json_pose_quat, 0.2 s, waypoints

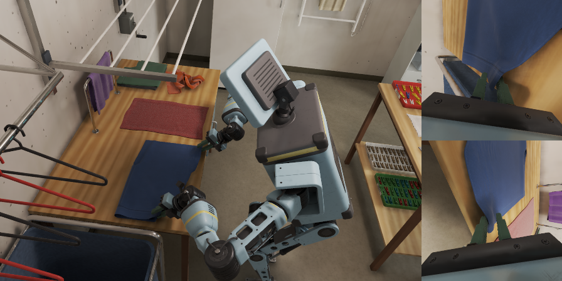R 441 -192 819, 75 -2 -66, 66 -1 75, 21. L 568 226 818, 72 1 -69, -69 0 -72, 22. Base. Camera 321 992 1994, 5 -73 -69, -99 -12 6
{"right": {"position": [0.441, -0.192, 0.819], "rotation": [0.295, 0.649, 0.640, 0.287], "gripper": 0.021}, "left": {"position": [0.568, 0.226, 0.818], "rotation": [0.280, -0.651, 0.650, -0.275], "gripper": 0.022}, "base": [0.000, 0.000, 0.000]}

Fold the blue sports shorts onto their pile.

{"right": {"gripper": 0.022}, "left": {"position": [0.568, 0.226, 0.819], "rotation": [0.279, -0.651, 0.650, -0.275]}}
